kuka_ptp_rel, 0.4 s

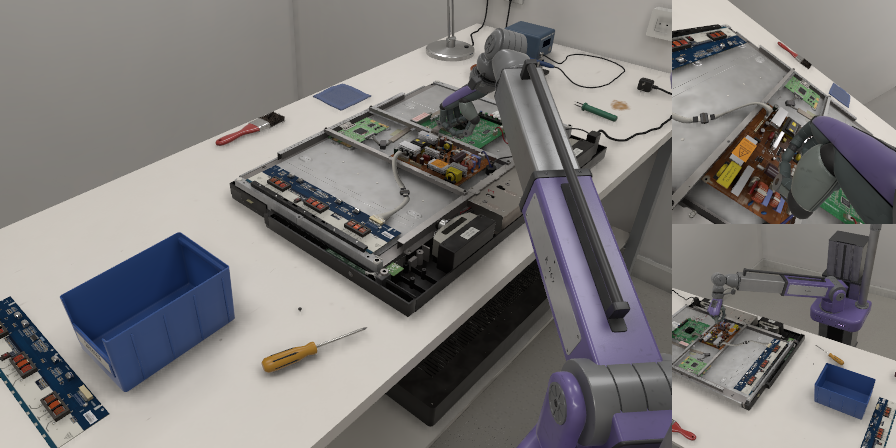R joints 42 109 237 20 -92 -36, 624 -419 931, -21 10 -97, 98 0 -21, 0, tips 18 40 103, 20 53 102, 7 33 70, -8 29 65, -17 31 57. Torso joints 420. Camera -45 626 1596, 57 -56 -59, -71 -70 -2

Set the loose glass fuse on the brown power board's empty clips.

PTP_REL {A1 2.99, A2 -3.17, A3 20.4, A4 1.42, A5 1.66, A6 -3.58}
